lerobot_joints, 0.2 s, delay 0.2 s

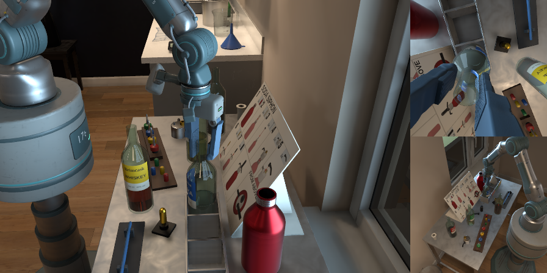R joints 24 37 103 -1 40 -88, 530 -225 236, -1 0 -100, -90 43 1, 31. Torso joints 306. Base. Camera 581 -978 707, -4 87 -50, 100 3 -1
{"j1.pos": 24.1, "j2.pos": 37.5, "j3.pos": 103.0, "j4.pos": -0.5, "j5.pos": 40.0, "j6.pos": -87.9, "grip.pos": 35, "t1.pos": 306.4, "forward.pos": 0.0, "left.pos": 0.0, "turn_left.pos": 0.0}

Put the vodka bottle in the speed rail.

{"j1.pos": 24.1, "j2.pos": 37.7, "j3.pos": 103.0, "j4.pos": -0.5, "j5.pos": 39.9, "j6.pos": -88.0, "grip.pos": 50, "t1.pos": 306.3, "forward.pos": 0.1, "left.pos": 0.0, "turn_left.pos": 0.0}
